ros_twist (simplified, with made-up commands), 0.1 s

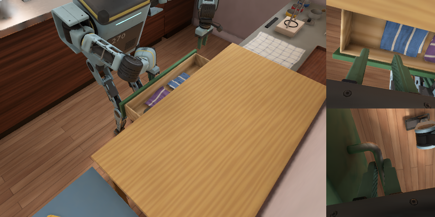R 250 49 770, 6 0 -100, -100 -1 -6, 12. L 422 305 994, -1 2 -100, 0 -100 -2, 38. Base. Camera 988 -658 1745, -42 47 -78, 74 68 1

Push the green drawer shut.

right_twist: {linear: {x: 0.208, y: 0.005, z: 0.001}, angular: {x: 0.00, y: -0.44, z: -0.01}}
right_gripper: {position: 0.000}
left_twist: {linear: {x: 0.000, y: 0.000, z: 0.000}, angular: {x: 0.00, y: 0.00, z: 0.00}}
left_gripper: {position: 0.038}
cmd_vel: {linear: {x: 0.000, y: 0.000}, angular: {z: 0.00}}
